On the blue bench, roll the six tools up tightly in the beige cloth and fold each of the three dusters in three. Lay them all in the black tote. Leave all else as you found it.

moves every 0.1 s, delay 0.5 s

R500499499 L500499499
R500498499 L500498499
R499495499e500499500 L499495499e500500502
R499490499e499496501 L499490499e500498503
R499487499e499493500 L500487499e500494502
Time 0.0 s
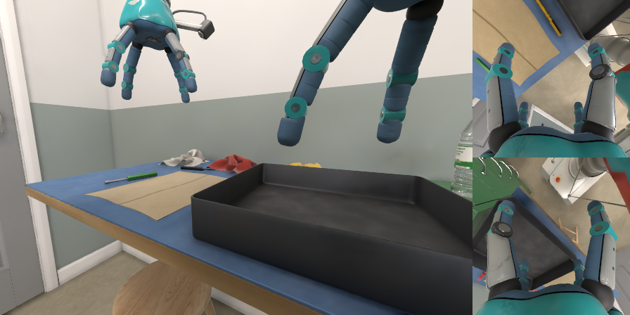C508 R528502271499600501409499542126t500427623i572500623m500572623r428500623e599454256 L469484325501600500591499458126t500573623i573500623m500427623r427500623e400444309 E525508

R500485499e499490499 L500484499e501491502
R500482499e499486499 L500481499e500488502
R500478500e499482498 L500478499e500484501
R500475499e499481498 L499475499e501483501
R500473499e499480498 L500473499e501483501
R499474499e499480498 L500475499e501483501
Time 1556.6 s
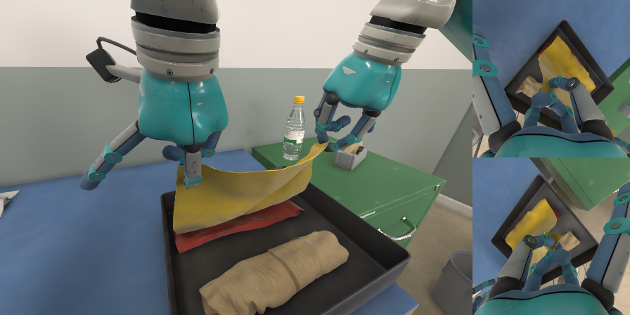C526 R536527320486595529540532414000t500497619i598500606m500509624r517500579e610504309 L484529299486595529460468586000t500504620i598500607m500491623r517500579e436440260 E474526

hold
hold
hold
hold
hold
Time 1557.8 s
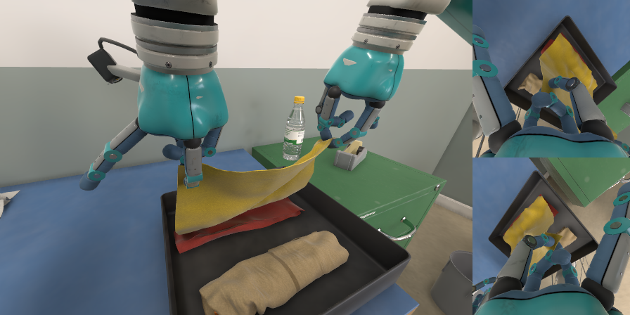C526 R537526319488596525540528413000t500497619i598500606m500509624r517500579e611500310 L484529299488596525459472587000t500504620i598500607m500491623r517500579e435440260 E474526

R495506511502500502500 L495505511502500501500
R495507511502500501500 L495505510502500501500
R495507510502500501500 L495506509502500501500
R494507510502500501500 L495507510
R495508510 L496508510501500500500
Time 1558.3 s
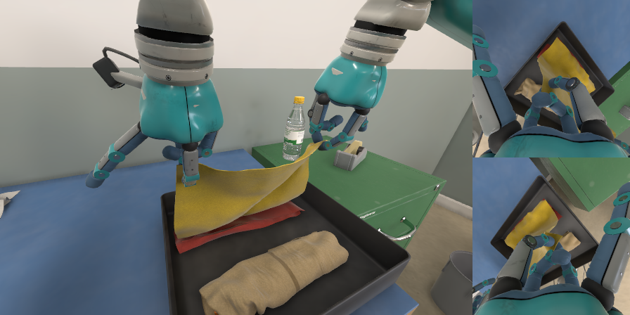C526 R534529324487595528540531414000t500497619i598500606m500509624r517500579e611498311 L482532303486595528460469586000t500504620i598500607m500491623r517500579e435442261 E474526

R495508510 L496508509
R495509509501500501500 L496508508
R495509509 L496509508
R496509509 L496509508
R495509509 L496508508
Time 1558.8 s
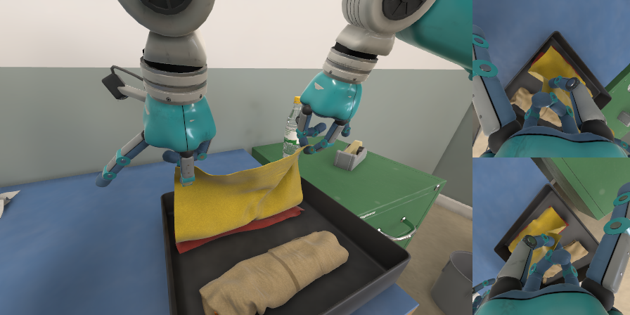C526 R531534330485594530540534415000t500497619i598500606m500509624r517500579e609501311 L479536309485594530460467585000t500504620i598500607m500491623r517500579e435446262 E474526

R495509509 L496508508
R496508508500500500500 L496507508
R497507507 L497507506
R498505505 L498505505
R498503504 L499503504
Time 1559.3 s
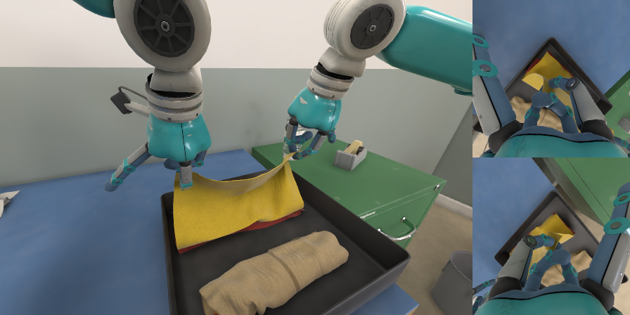C526 R529540336485594531540535415000t500497619i598500606m500509624r517500579e607504311 L476541314485594530460466585000t500504620i598500607m500491623r517500579e435452264 E474526

hold
hold
L500498499
hold
hold
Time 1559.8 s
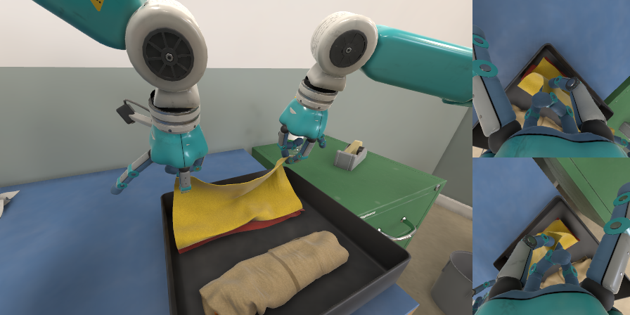C526 R527544340485594531540535415000t500497619i598500606m500509624r517500579e605506311 L475545318485594530460466585000t500504620i598500607m500491623r517500579e435456265 E474526

hold
hold
hold
R499501501 L499501501
R498504503 L498503503
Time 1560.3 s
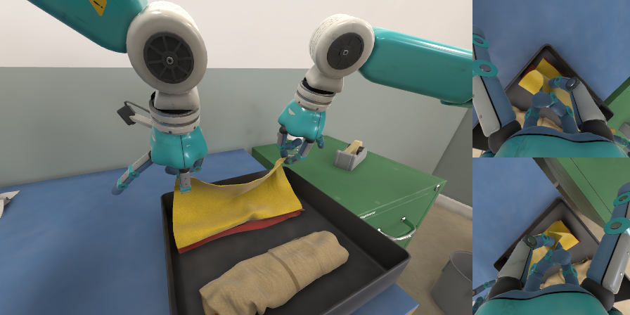C526 R527544340485594531540535415000t500497619i598500606m500509624r517500579e605506311 L475545318485594530460466585000t500504620i598500607m500491623r517500579e435456265 E474526

R498506506 L498505505
R497508508 L497506506
R496508508 L496508506
R497508508 L496508506
R497509507 L496508507
R498510505 L497507506
R501508499499500500500e499508497 L498508502
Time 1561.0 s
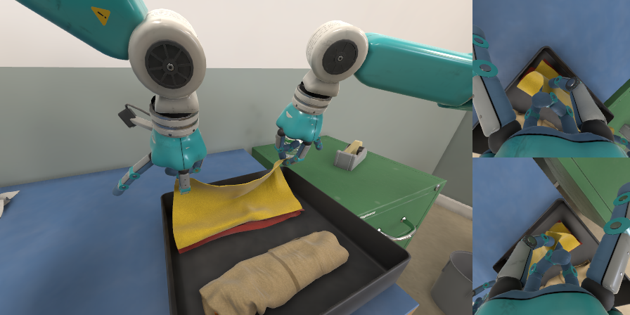C526 R526547342485594531540535415000t500497619i598500606m500509624r517500579e604507311 L474548320485594530460466585000t500504620i598500607m500491623r517500579e435459265 E474526

R504506492 L501507498500500500500
R506505489499500499500 L503506494499500500500
R506505488499500499500 L504505491499500499500
R506506488498500499500 L505506489499500499500
R505505488 L505505489499500499500
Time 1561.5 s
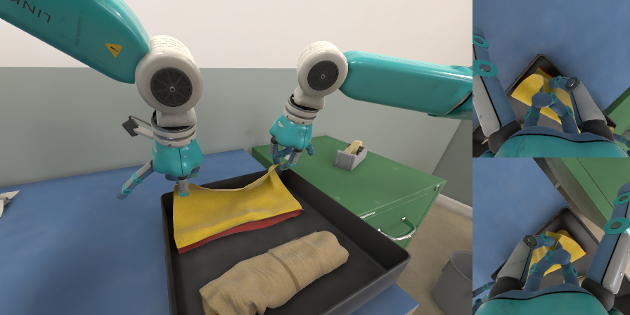C526 R524552346485594531540534415000t500497619i598500606m500509624r517500579e602510311 L471553323485594530460466585000t500504620i598500607m500491623r517500579e435464266 E474526

R506505488 L505505489498500499500
R506505488499500499500 L504504490
R505505489498500499500 L505504490499500500500
R505505489 L505504490498500500500
R505505489498500499500 L505504490498500499500
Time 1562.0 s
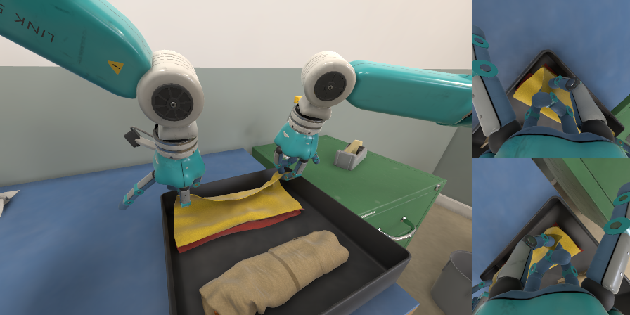C526 R527556340486595528540531414000t500497619i598500606m500509624r517500579e605511309 L473556320486595529460468586000t500504620i598500607m500491623r517500579e435465266 E474526

R505504491 L504502491
R504503493 L503501493499500499500
R503501495499500500500 L502501495
R501500497 L501500497499500500500
hold
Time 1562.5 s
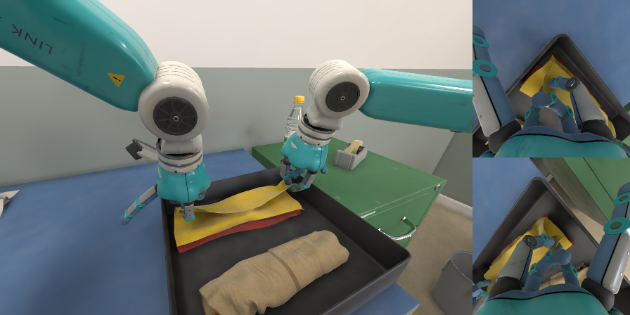C526 R530559334487596526541529413000t500497619i598500606m500509624r517500579e608512306 L476560314487596525459472587000t500503620i598500607m500491623r517500579e436466266 E474526

hold
hold
R501498499500503500500 L501499499
R501499499499506501500
R501500499499510502500 L500500499
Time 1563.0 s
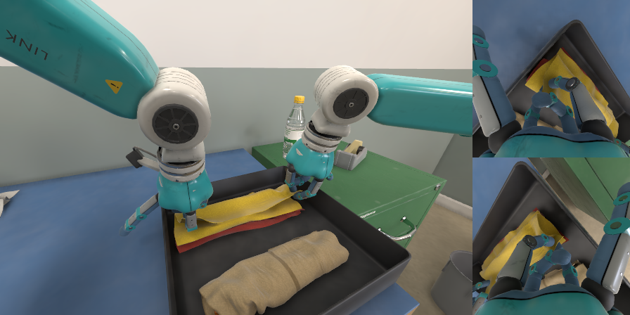C526 R531561331488596524541527413000t500497619i598500606m500509624r517500579e609512305 L477561312488596524459474587000t500503620i598500607m500491623r517500579e436466266 E474526

R501500499499512503500 L500500499
R501500499498513503500 L500500499
R501500499498513503500 L500500499499500499500
R500500499498513503500 L500500499
R500500499498513503500e498509494 L500500499
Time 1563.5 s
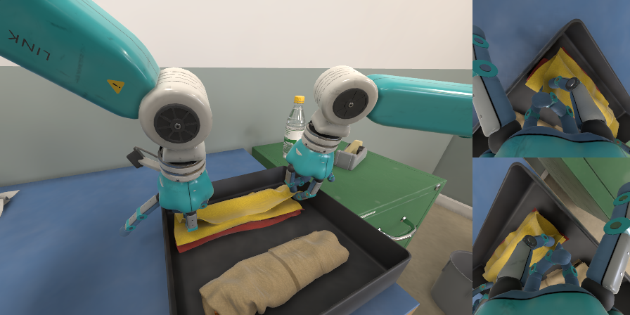C526 R532561331489596524530526408000t500497619i598500606m500509624r517500579e608513305 L477561312488596524459474587000t500503620i598500607m500491623r517500579e436466266 E474526

R501500499498514503500 L501500498
R502501499498513503500 L501500498
R502500500499512503500 L500500499
R501500499499511502500 L500500499499500500500
R500500499499508501500 L500500499
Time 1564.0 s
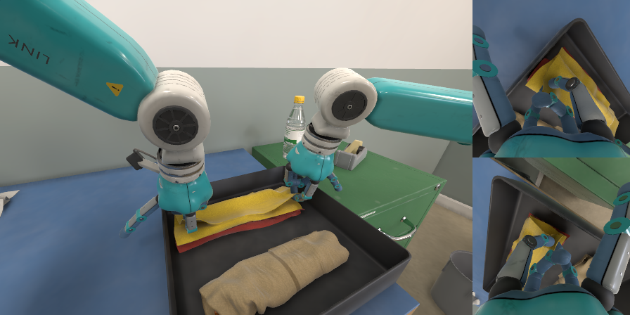C526 R532562331489597523507524403000t500497619i598500606m500509624r517500579e608517302 L477562311489597523459475588000t500503620i598500607m500491623r517500579e435467266 E474526

R500499500499506501500
hold
hold
hold
Lt500507501m500496500
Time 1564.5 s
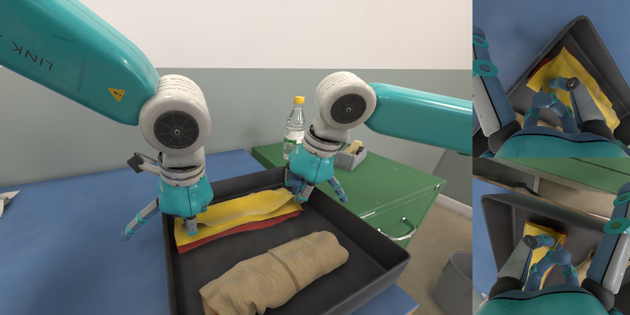C526 R532563331489597523485521403000t500498619i598500606m500509624r517500579e607520301 L477563311489597522459476588000t500503620i598500607m500491623r517500579e435468266 E474526

hold
Lt500507501
Lt500507501m500496500
Lt500507501m500496500
Lt500507501m500496500
Lt500507500m500496500
